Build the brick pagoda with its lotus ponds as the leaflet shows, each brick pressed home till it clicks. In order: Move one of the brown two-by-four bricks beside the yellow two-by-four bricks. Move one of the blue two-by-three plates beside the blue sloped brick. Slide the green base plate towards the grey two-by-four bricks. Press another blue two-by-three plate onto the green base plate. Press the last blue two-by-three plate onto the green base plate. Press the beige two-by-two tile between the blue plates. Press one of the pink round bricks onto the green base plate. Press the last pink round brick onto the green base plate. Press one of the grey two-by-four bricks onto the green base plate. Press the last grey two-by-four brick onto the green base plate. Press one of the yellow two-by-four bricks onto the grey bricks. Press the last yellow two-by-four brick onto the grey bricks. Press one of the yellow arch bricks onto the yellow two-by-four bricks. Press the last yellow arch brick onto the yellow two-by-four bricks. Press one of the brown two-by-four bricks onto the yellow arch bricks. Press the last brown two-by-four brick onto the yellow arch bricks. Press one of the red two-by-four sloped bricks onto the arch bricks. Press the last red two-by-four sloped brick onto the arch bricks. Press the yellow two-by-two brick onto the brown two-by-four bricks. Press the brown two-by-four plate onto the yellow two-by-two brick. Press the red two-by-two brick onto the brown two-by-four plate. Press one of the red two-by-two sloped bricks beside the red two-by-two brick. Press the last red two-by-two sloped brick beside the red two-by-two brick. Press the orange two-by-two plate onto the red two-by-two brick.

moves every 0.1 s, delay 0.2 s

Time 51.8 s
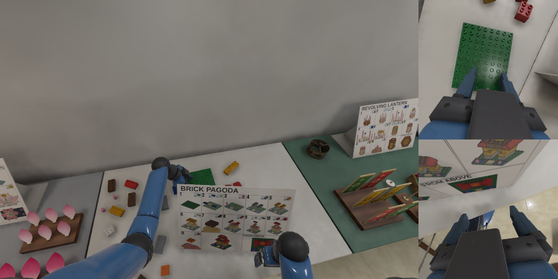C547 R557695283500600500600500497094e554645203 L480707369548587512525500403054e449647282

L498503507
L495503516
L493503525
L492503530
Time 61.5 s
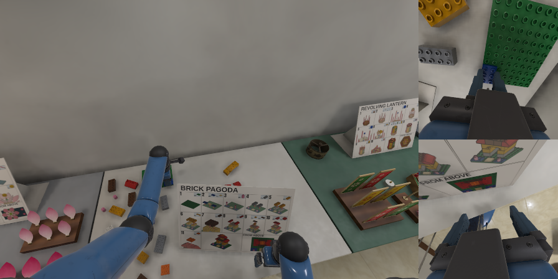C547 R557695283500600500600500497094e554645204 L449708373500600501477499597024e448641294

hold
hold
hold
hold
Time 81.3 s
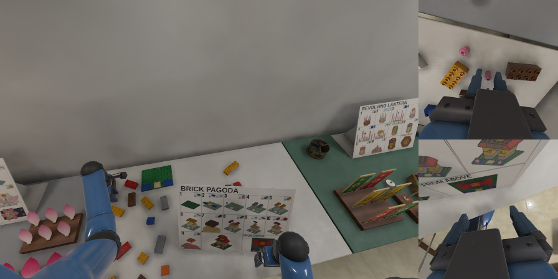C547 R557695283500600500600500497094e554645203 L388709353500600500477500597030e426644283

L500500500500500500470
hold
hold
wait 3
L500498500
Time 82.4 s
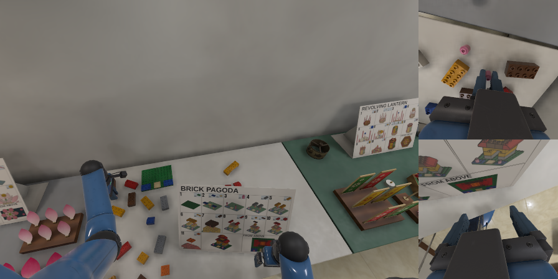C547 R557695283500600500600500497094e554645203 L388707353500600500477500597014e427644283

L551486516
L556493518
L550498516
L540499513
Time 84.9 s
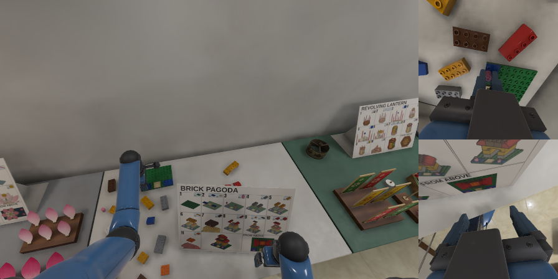C547 R557695283500600500600500497094e554645203 L422706364500600500477500597014e439645286

L500500499
hold
hold
L500500500500500500516
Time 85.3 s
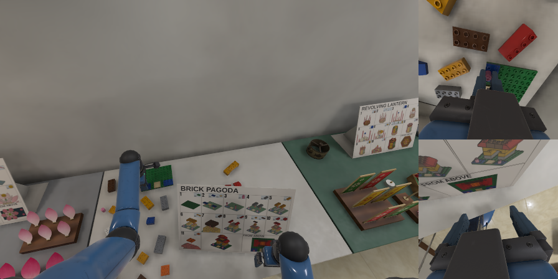C547 R557695283500600500600500497094e554645203 L422706364500600500477500597014e439645286

hold
hold
hold
L500499500
L500493500
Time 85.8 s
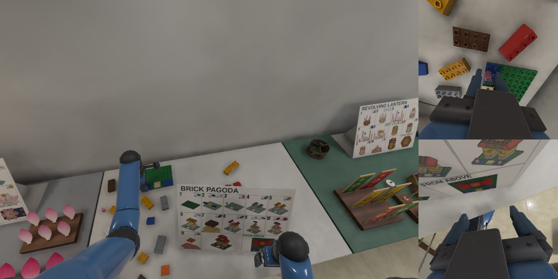C547 R557695283500600500600500497094e554645203 L422706364500600500477500597030e439645286

L499487499
L494484496
L486484491
L472490483
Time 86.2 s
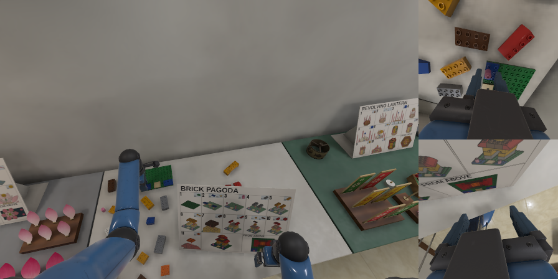C547 R557695283500600500600500497094e554645203 L422703364500600500477500597030e439645286

L460497475
L453500471
L451500470
L452500470
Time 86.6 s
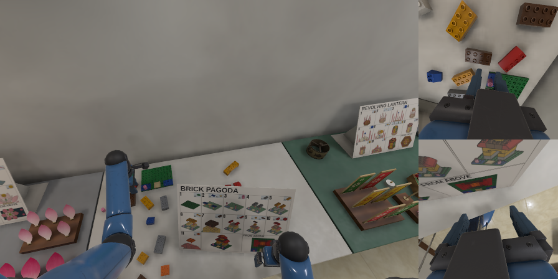C547 R557695283500600500600500497094e554645203 L411699357500600500477500597030e436647281

L454500472
L461501476
L469502480
L480503487
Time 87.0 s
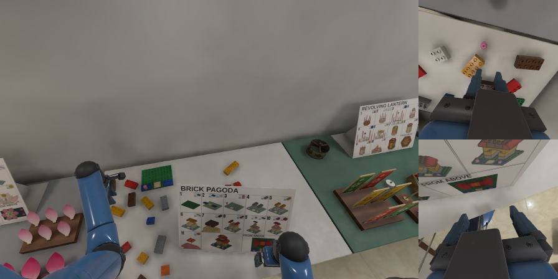C547 R557695283500600500600500497094e554645203 L389699344501600501477500597030e430648275

L489504493
L495503497
L499501500
hold
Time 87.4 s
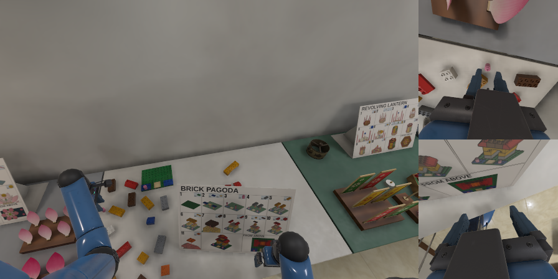C547 R557695283500600500600500497094e554645203 L380700338500600500477500597030e427648273

hold
L500507499
L501515499
L501517499
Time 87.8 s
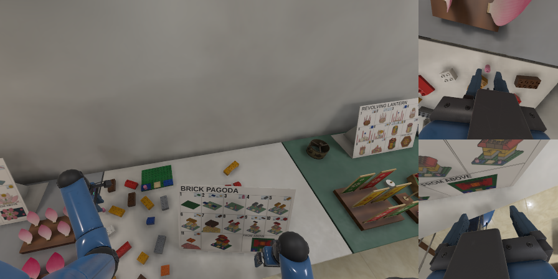C547 R557695283500600500600500497094e554645203 L379701338500600500477500597030e427648273

L501515500
L500510500
L500506500
L500503500
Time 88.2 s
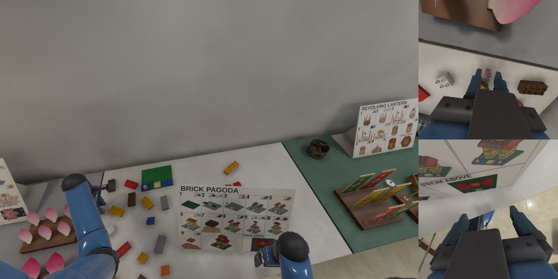C547 R557695283500600500600500497094e554645203 L379707337500600500477500597030e427648273

hold
hold
hold
L500500500500500500470
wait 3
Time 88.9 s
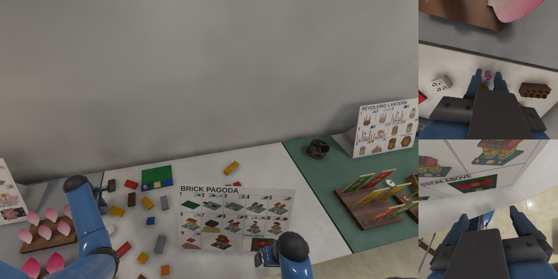C547 R557695283500600500600500497094e554645203 L379709337500600500477500597030e427648273

hold
hold
L501495500
L501487500
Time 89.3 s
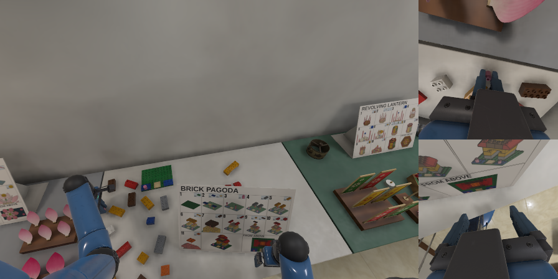C547 R557695283500600500600500497094e554645203 L379709337500600500477500597014e427648273

L511479505
L527474512
L541478519
L551488525
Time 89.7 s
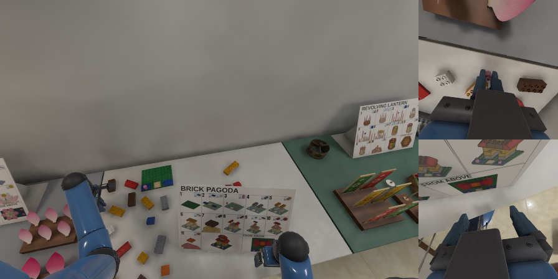C547 R557695283500600500600500497094e554645203 L381704338500600501477499597014e428648273

L556496527
L557500527
L557501528
L557501528
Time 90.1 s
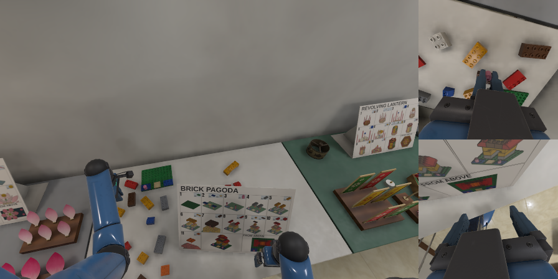C547 R557695283500600500600500497094e554645203 L403698348499600500477500597014e434649275

L557501527
L557501527
L551501525
L543501521
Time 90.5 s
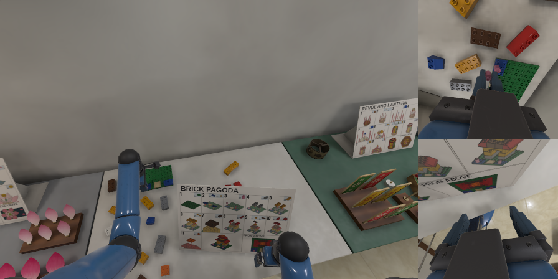C547 R557695283500600500600500497094e554645203 L428698360499600500477500597014e442647282

L531503515
L519505508
L509504504
hold
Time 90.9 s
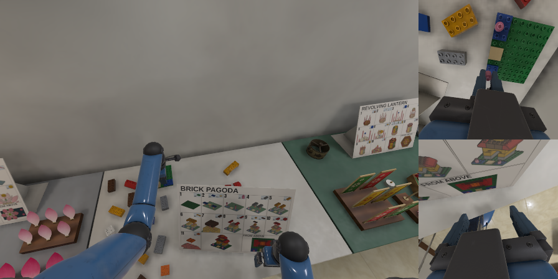C547 R557695283500600500600500497094e554645203 L447699369500600500477500597014e448643289

hold
hold
L500507501
L500514501
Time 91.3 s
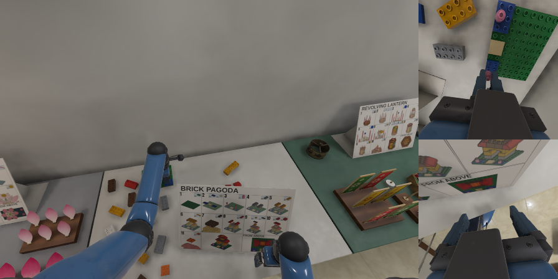C547 R557695283500600500600500497094e554645203 L450700370500600500477500597014e448643290

L499512500
L499507500500500500500
hold
hold
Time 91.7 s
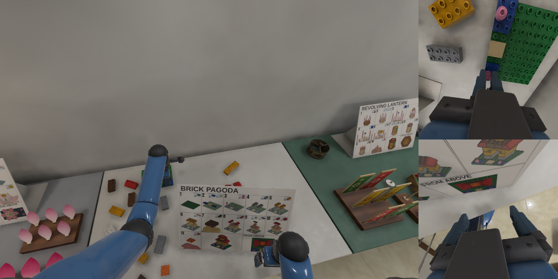C547 R557695283500600500600500497094e554645203 L450705371500600500477500597014e448643291

hold
L500499499
L500497499
L500497500
hold
